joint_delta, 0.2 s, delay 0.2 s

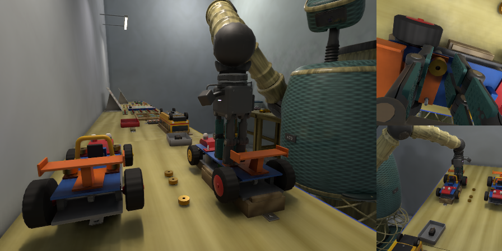R joints 137 -4 61 97 -41 -62 70, 574 265 104, 1 0 -100, 10 -99 0, 29. Torso joints 402. Camera 758 681 246, -21 -96 -18, -98 21 0

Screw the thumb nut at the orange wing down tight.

R487497496472497488484500
